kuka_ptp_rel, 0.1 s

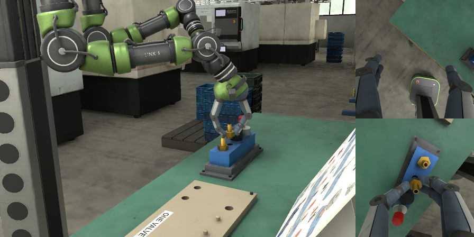R joints -9 -2 97 -8 -56 -168, 517 -163 104, -1 0 -100, -100 1 1, 18, tips 0 -18 145, 12 18 147, -12 17 146. L joints 12 -4 116 40 -94 84, 506 236 219, 37 7 -93, 8 -100 -4, 126, tips 0 75 145, 12 -74 147, -12 -74 147. Torso joints 831. Base. Camera 376 -1107 397, 0 97 -26, 100 -1 -3

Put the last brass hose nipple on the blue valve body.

R: GRIP(3.6)
